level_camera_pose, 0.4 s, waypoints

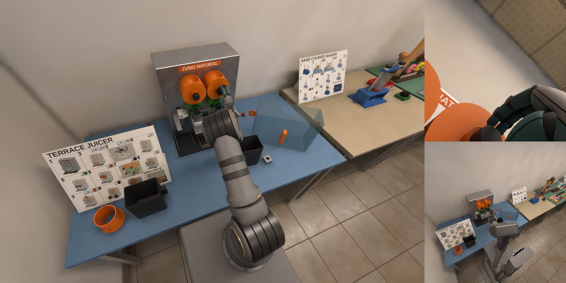R 38 449 667, -35 0 94, 14 -99 5, 35, tips 12 16 104, 18 63 105, 3 63 105. Base. Camera 786, 0 77 64, 100 0 0
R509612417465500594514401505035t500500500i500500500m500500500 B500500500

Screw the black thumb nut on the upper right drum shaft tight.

R509612417465500594514401505025t500503500i500493500m500493500
